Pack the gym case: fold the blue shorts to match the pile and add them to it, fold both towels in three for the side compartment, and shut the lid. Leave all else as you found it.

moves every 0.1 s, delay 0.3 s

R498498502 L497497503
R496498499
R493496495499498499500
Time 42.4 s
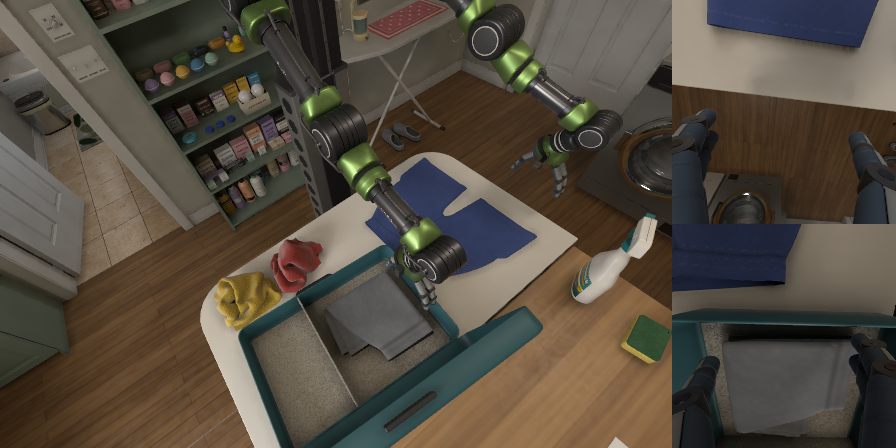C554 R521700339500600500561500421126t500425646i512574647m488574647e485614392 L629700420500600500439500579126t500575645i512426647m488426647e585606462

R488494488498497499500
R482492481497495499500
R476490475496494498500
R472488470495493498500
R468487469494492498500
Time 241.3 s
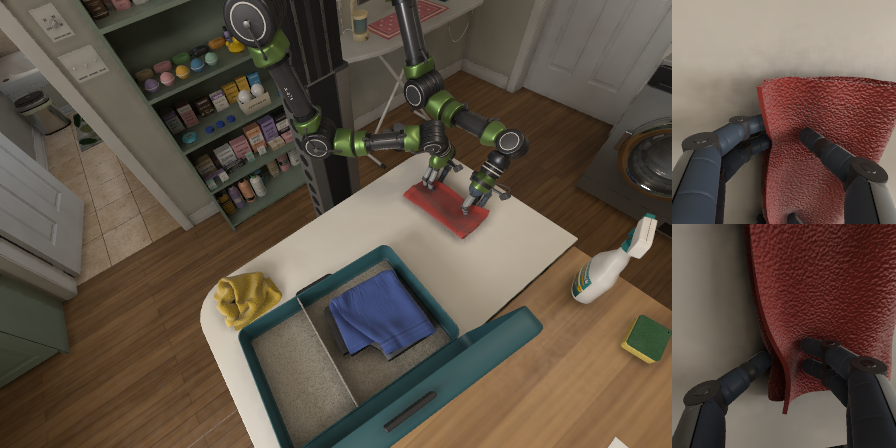C554 R560720442494599491421489440027t500480645i512524647m488524646e464664451 L583720412489599496420489441027t500523646i512478646m488480647e552659494

R500502501t500505500i500494499 Li500504500
Rt500505500i500494500 L500501501i500505500m500507499
Rt500505500i500499500 Li500506499m500507499
Rt500505500 Lm500507499
Rt500505500 L499502500i500505500m500507499
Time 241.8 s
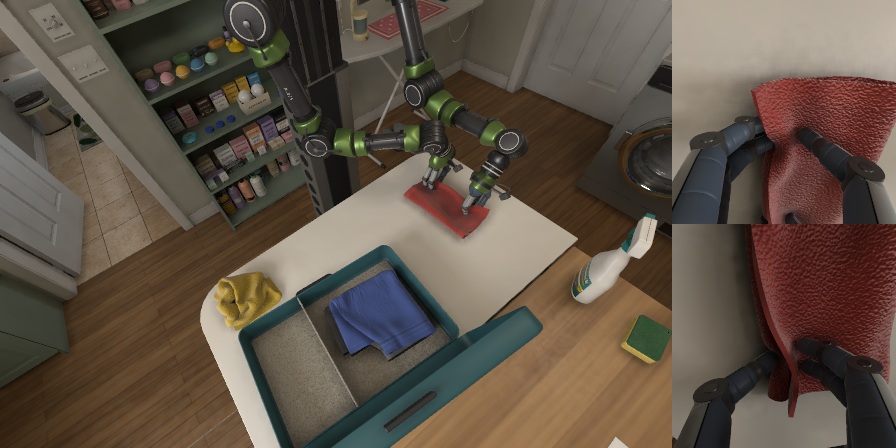C554 R560720442494599491421489440018t500488646i512521647m488524646e464664451 L583720412489599496420489441022t500523646i512483647m488485647e552659494

Rt500506500m500501501 Li500505500m500507499
Rt500506500 Li500505500m500507499
Rt500506500 Li500506500m500508499
Rt500506497i500493498m500496499 L499501500i500506500m500508499
R498502500t500518489i500482494m500485496 Lt500498499i500506499m500503498
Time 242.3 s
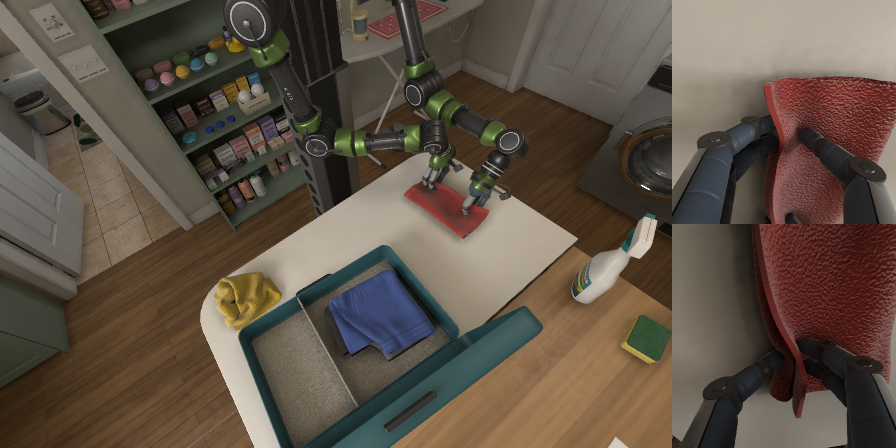C554 R560720443494599491421489440013t500494646i512523647m488525646e464664451 L583720412489599496420489441018t500524646i512488647m488488648e552659494

Rt500528480i500473489m500475491 Li500507499
Rt500529478i500471487m500474490 Li500507499m500502498
Rt500527480i500472488 Lt500499500
Li500507499m500502499
Lt500486496i500510495m500511496
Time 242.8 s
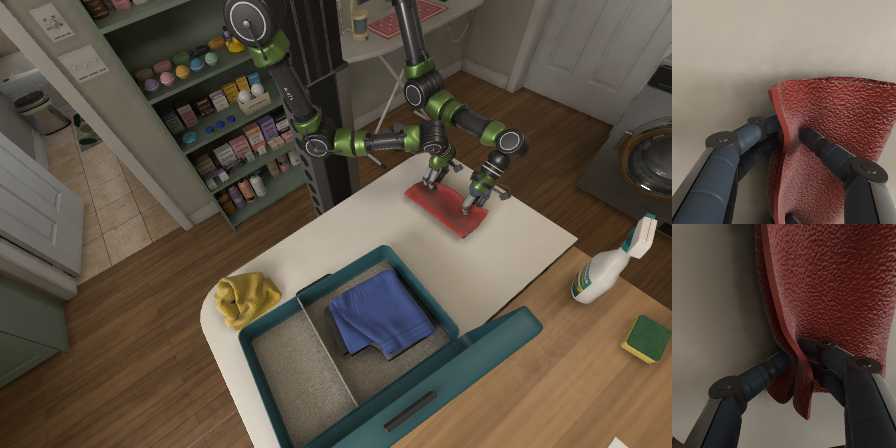C554 R560720442494599491421489440004t500500643i512520646m488520645e464664451 L583720412489599496420489441016t500525646i512493647m488489647e552659493

R499502501 Lt500473489i500519489m500521490
Lt500464481i500526483m500527485
Li500524485
R499502501 Lt500470484i500523486m500519489
hold
hold
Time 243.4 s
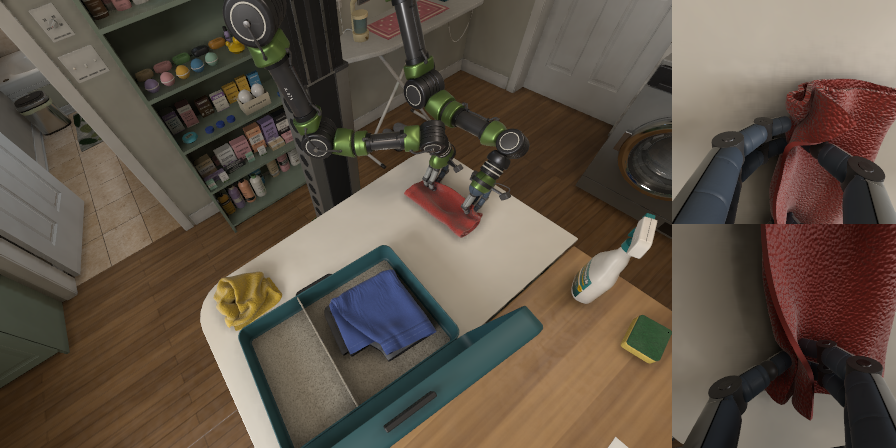C554 R560720442494599491421489440004t500500643i512520646m488520645e464664451 L583720412489599497420489441004t500519644i512499645m488498643e552659494

hold
hold
R499503501
L500502501
R499502501
hold
L500501500
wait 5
R497499500 L499498499
R495494498 L497493498
R493487496501500499500m500478492 L494486495501500499500
R491480494 L492479493501500498500
R489475492502500498500 L490474490501500498500
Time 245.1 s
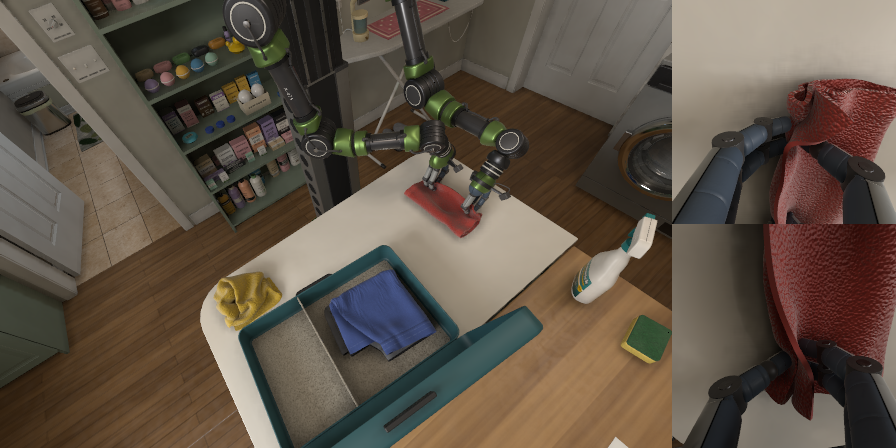C554 R560719442494599491421490440003t500500643i512520646m488520645e464664451 L582719412489599497420490441003t500519644i512499645m488499643e551660494

R489472490502501498500 L489471488501500498500
R490472487502501498500 L490471485501500498500
R492473486502502498500 L491471482502501497500
R495474482502502497500 L494473479502502497500
R498475479502503497500 L496474475502503497500
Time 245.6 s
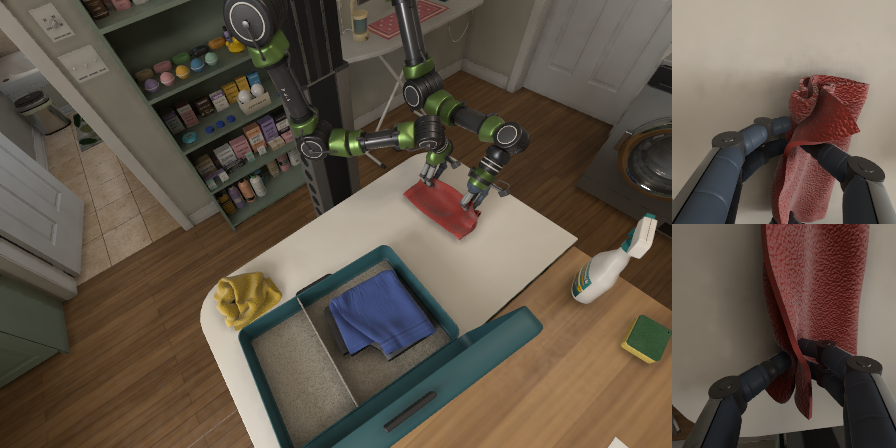C554 R556709438497600493420493440003t500500643i512520646m488520645e460664451 L579709408492600499420493441003t500519644i512499645m488499643e550659492

R502477475502503497500 L499476472502503497500
R504479474502503497500 L501477470502503496500
R506482474502503498500 L502480469501503497500
R508485474501503499500 L503483470500503498500
R510487474500504500500 L506486470500503499500
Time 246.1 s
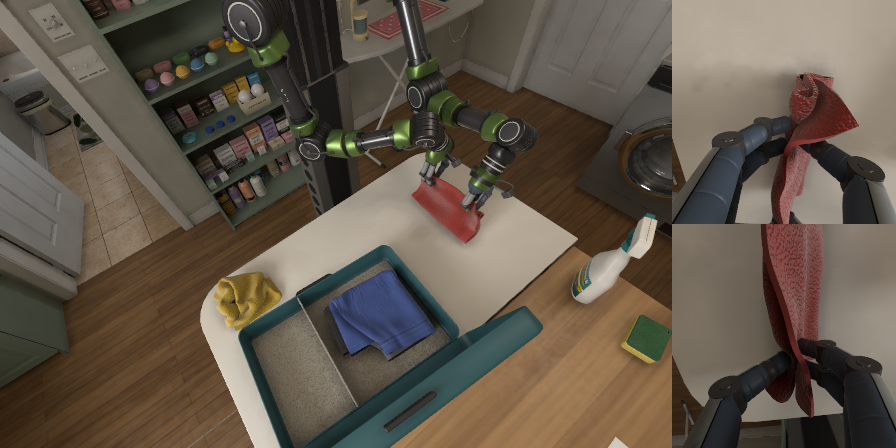C554 R555699428501600496417499444003t500499643i512520646m488520645e461664448 L577699397497600503417499444003t500519644i512499645m488498643e553654481

R511489473500504500500 L508487470499503500500
R512490475 L509489471499503500500
R512493477500503500500 L509492473499503500500
R510495482 L507494479
R507497486500502500500 L505496485
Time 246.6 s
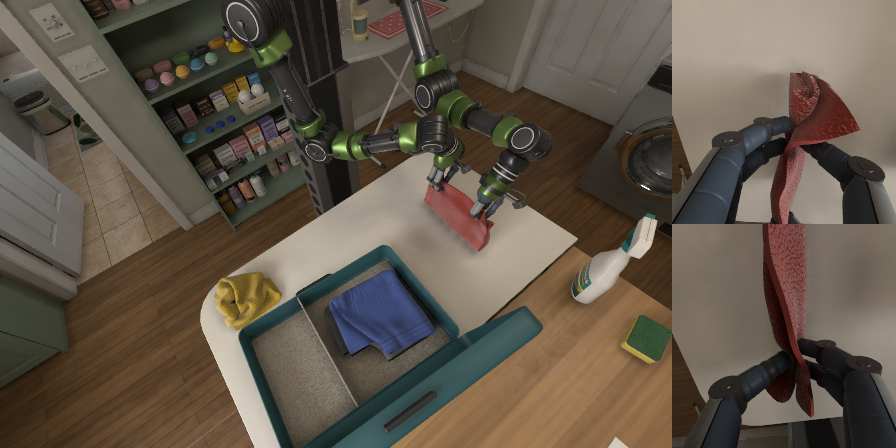C554 R560693416502600497415500448003t500499643i512520646m488520645e468662443 L580693384498600503415500448003t500519644i512499645m488499643e557645469

R503498493 L503497492
hold
hold
hold
hold
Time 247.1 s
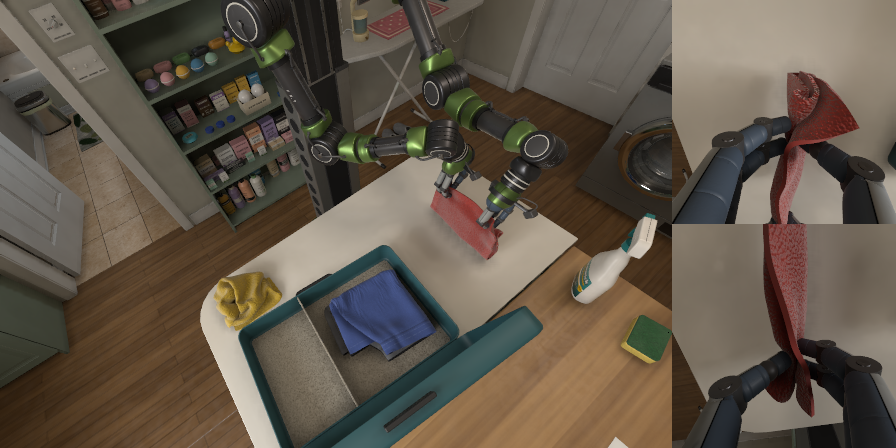C554 R563692410502600497414500450003t500500643i512520646m488520645e472660440 L582692377499600503414500449003t500519644i512499645m488499643e560640463

hold
R500496501e501496499 L500495500500500500500e502494498
R500488501e501489499 L499487500e502486498
R499478502e501480499 L499477501e501478498
R499471502e502474499 L499470501e501473499
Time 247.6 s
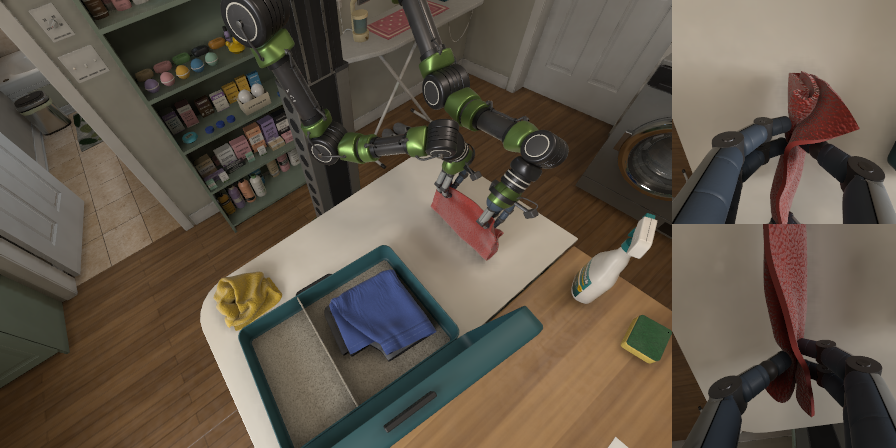C554 R563691410502600497414500450003t500500643i512520646m488520645e472660440 L582691377499600503414500449003t500519644i512499645m488499643e560639462

R499468502e502473499 L499468501e502472499
R499471502e502474499 L500470501e502472498
R499473502e501475499 L500472501e502473498
R499476501e501475500 L500475501e501473499
R500476501e501474500 L500475501e501473499
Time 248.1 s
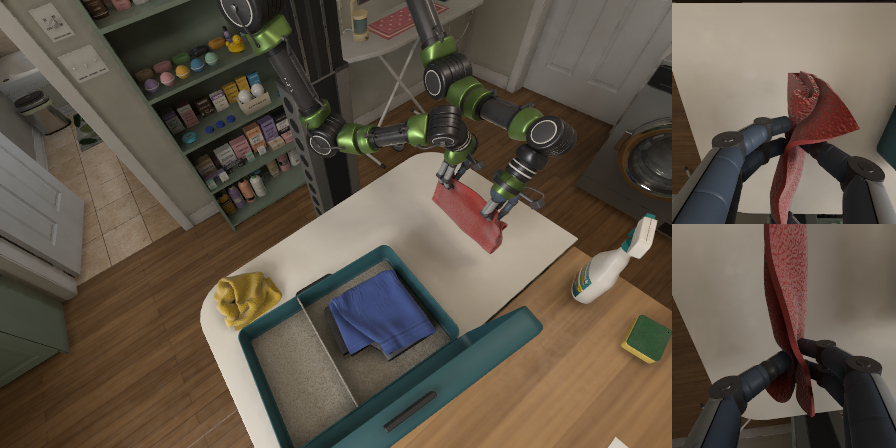C554 R563680410502600497414500450003t500500643i512520646m488520645e473650440 L582680377499600503414500449003t500519644i512499645m488499643e560629462

R499475502e501474500 L499474501e501473499
R499475502e501474500 L499474501e501473499
R499479502e499475500 L499479501e501473499
R499488502e499481500 L499487501e501479499
hold
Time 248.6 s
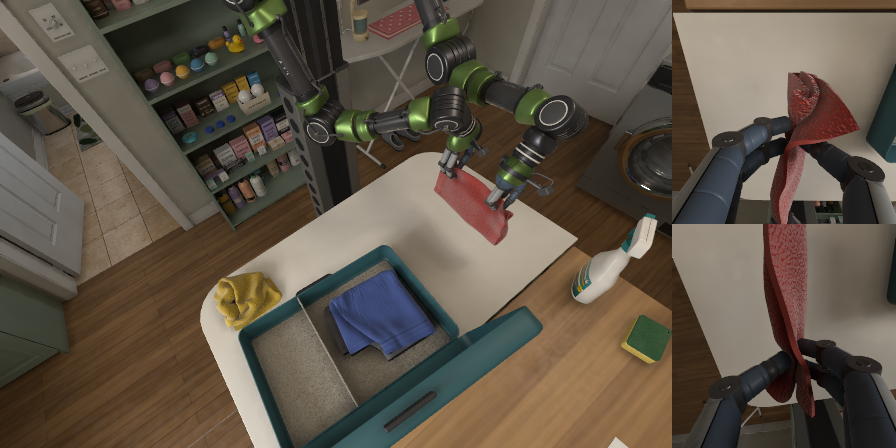C554 R563669410502600497414500450003t500500643i512520646m488520645e473639440 L582669377499600503414500449003t500519644i512499645m488499643e560618462

hold
hold
hold
hold
hold
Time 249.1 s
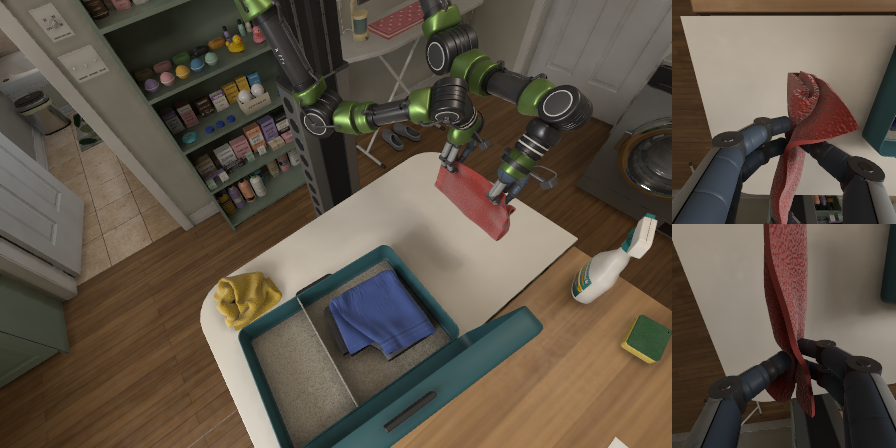C554 R563666410502600497414500450003t500500643i512520646m488520645e472634440 L582666377499600503414500450003t500519644i512499645m488499643e560613462

R499499502 B500498500
B500493500
B500487500
L498499499 B500480500
B500474500
B500467500
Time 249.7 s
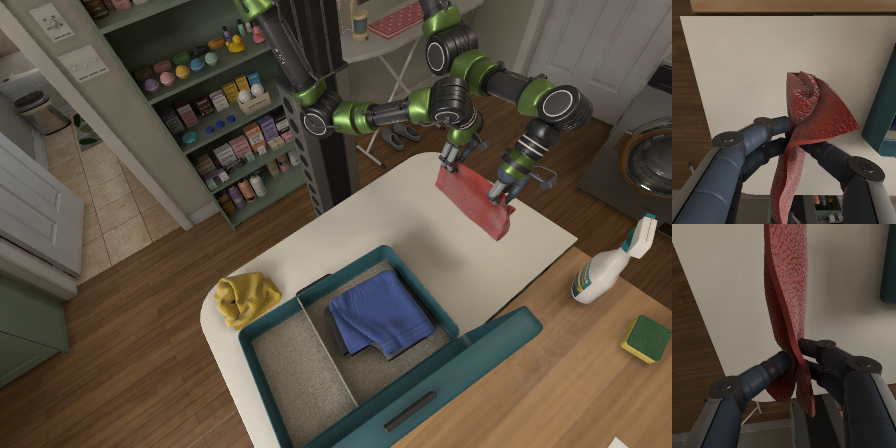C554 R562666410501600497414500450003t500500643i512520646m488520645e470634438 L581666377498600503414500449003t500519644i512499645m488499643e558613461

B500462501
B500456501
B500452501
B500447500
B500443500
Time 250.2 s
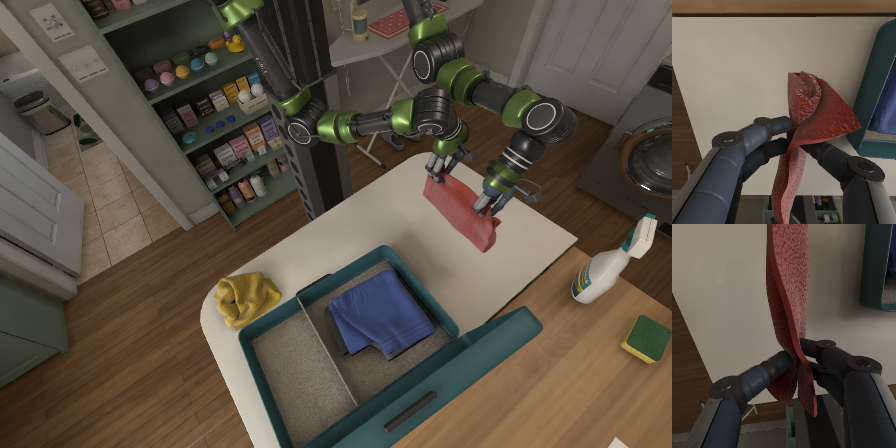C554 R549666399502600497414500449003t500500643i512520646m488520645e456634428 L568666367498600503414500449003t500519644i512499645m488499643e544613450

B500439500
B500436501
B500434501
B500432501
B500430501
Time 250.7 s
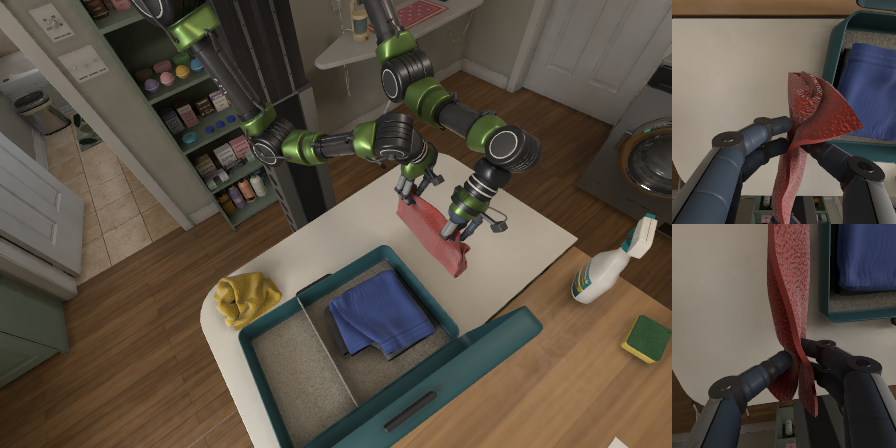C554 R525666381502600497414500449003t500500643i512520646m488520645e432634409 L545666349498600503414500449003t500519644i512499645m488499643e519613431

B500428501
B500428500
B500429500
B500430501
B500431501
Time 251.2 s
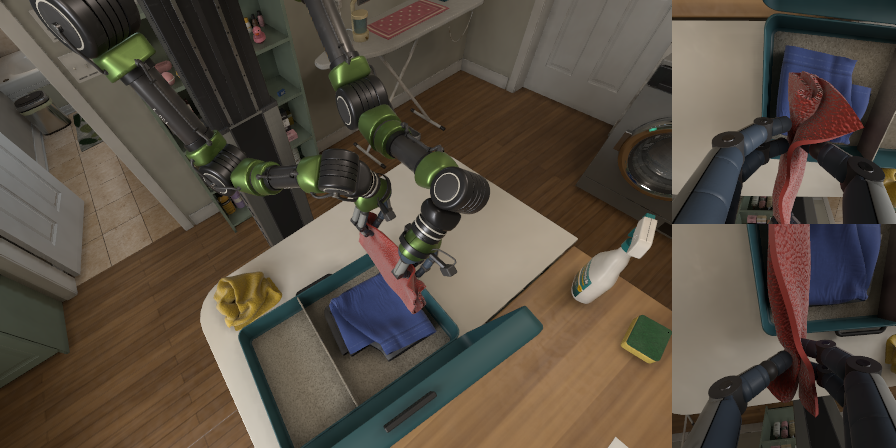C554 R493666357502600497414500449003t500500643i512520646m488520645e402634386 L513666324498600503414500449003t500519644i512499645m488499643e490613409

B500433501
B500436500
B500439500
B500442500
B500446501
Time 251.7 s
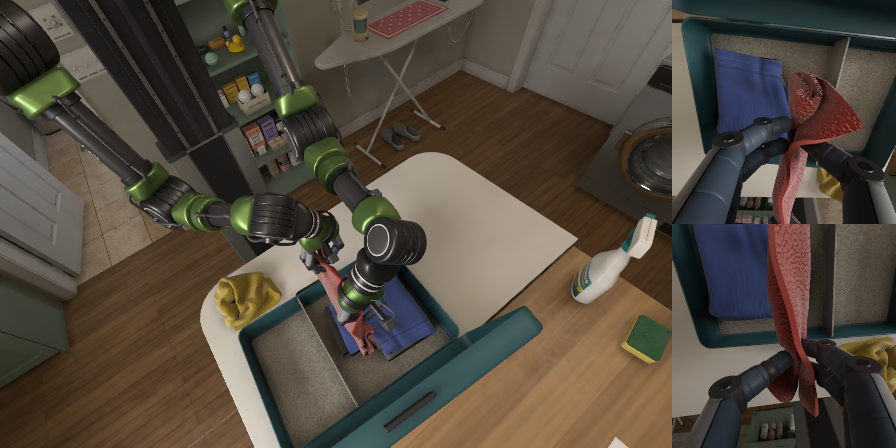C554 R467666337502600497414500449003t500500643i512520646m488520645e374634364 L487666304499600503414501449003t500519644i512499645m488499643e461613387

B500451501
B500456501
B500461500
Rm500478491 B500467500
B500473500
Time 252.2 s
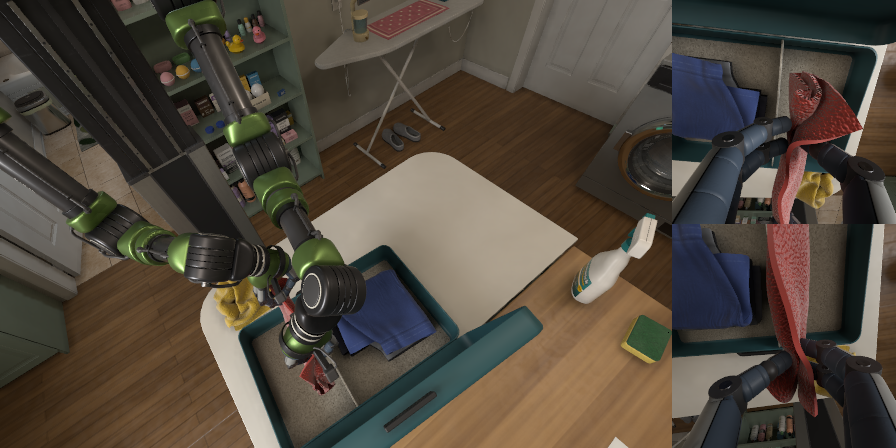C554 R444666319502600497414500449003t500500643i512520646m488520645e352634347 L464666286499600504414501449003t500519644i512499645m488499643e440613370

B500480501
B500486500
B500492500
hold
hold
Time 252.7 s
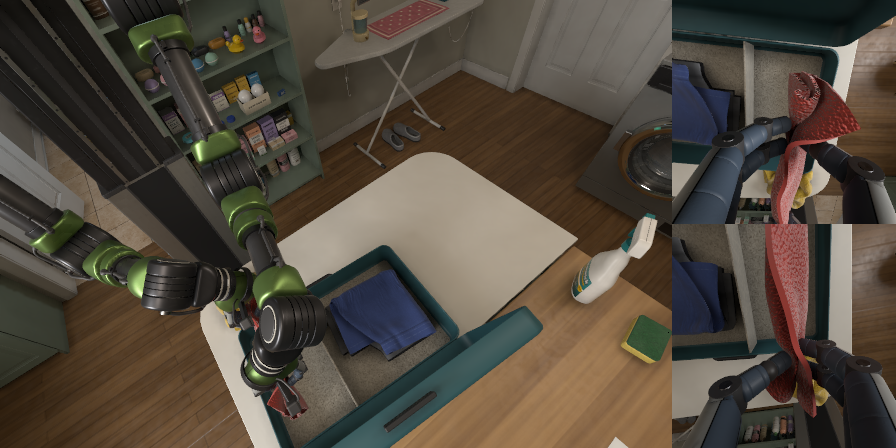C554 R433666310502600498414500449003t500500643i512520646m488520645e342634339 L452666277499600504414501448003t500519644i512499645m488499643e429613362

hold
hold
hold
hold
R498499500
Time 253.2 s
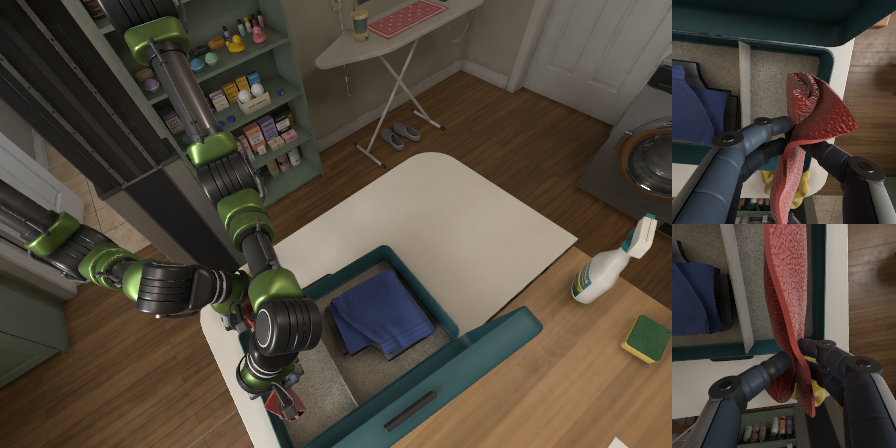C554 R432666310502600497414500449003t500500643i512520646m488520645e341634339 L452666277498600503414500449003t500519644i512499645m488499643e429613362

L499499501
hold
hold
R498500500 L498500500
R495500497 L495500497
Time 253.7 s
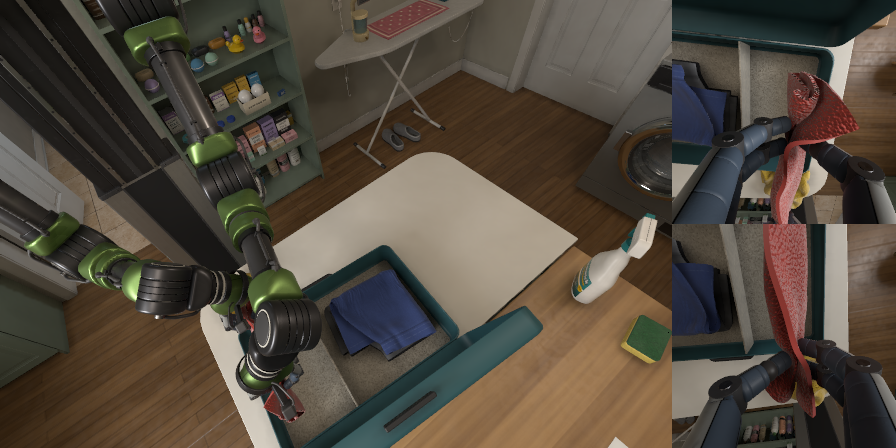C554 R432665309502600497414500449003t500500643i512520646m488520645e341634338 L452666277499600503414500449003t500519644i512499645m488499643e429613362

R492501494 L491500493
R489501491 L489500490
R487501488 L486500488
R486501487 L485500487
R486501487 L485501487
